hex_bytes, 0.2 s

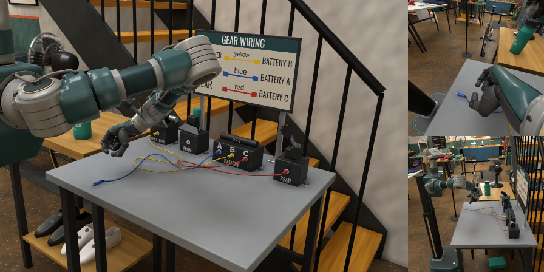R -284 464 1085, -31 86 -40, -79 0 62, 6, tips 18 32 106, 18 62 108, 6 44 74, -10 40 66, -22 39 60. Base. Camera 545, 1 33 94, 100 -4 0

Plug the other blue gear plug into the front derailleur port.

81D80588D80B7ED807EEE800800800800800800800800800800800800800800800800800800
